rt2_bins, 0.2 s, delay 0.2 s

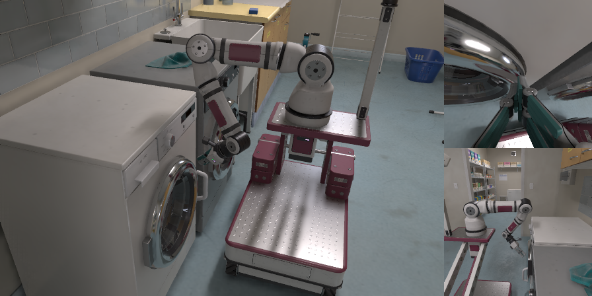R 358 -383 618, -33 -67 -67, -93 13 34, 0. Camera 1565 40 1435, -83 -23 -51, -29 96 4

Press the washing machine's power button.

0 128 119 161 116 131 128 255
